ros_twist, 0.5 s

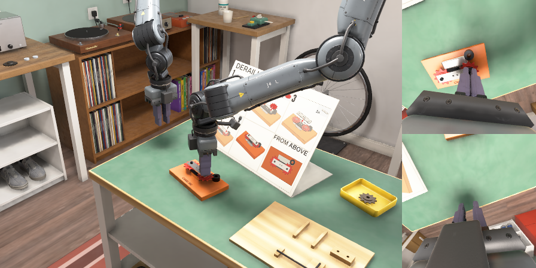R 344 -243 945, 0 0 -100, 100 10 0, 20. L 341 25 903, 0 0 -100, 35 94 0, 6. Base. Camera 830 819 1539, -45 -75 -49, -86 51 0

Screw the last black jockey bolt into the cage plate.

right_twist: {linear: {x: 0.000, y: 0.000, z: 0.000}, angular: {x: 0.00, y: 0.00, z: 0.00}}
right_gripper: {position: 0.020}
left_twist: {linear: {x: -0.001, y: 0.000, z: 0.000}, angular: {x: 0.00, y: 0.00, z: -2.23}}
left_gripper: {position: 0.000}
cmd_vel: {linear: {x: 0.000, y: 0.000}, angular: {z: 0.000}}
